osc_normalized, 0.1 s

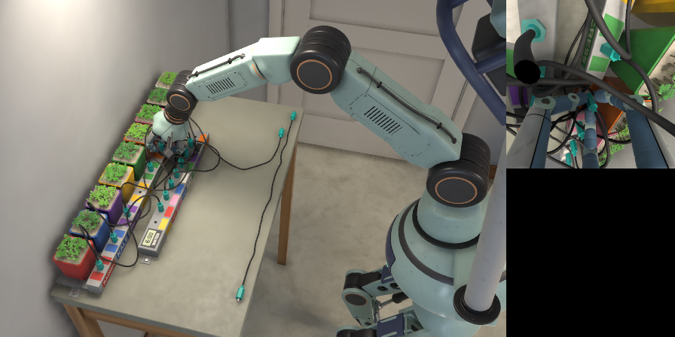R 685 -93 902, 40 -10 -91, 88 -24 41, 17, tips 0 -14 142, 15 6 144, -17 9 145. Base. Camera 214 810 1909, 16 -65 -74, -97 -23 0

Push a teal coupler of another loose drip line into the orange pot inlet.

[-0.003, 0.001, 0.024, 0.000, 0.000, 0.000, 0.34, 0.000, -0.017, 0.005, 0.011, 0.010, 0.002, -0.006, 0.004, 0.002, 0.000, 0.000, 0.000]
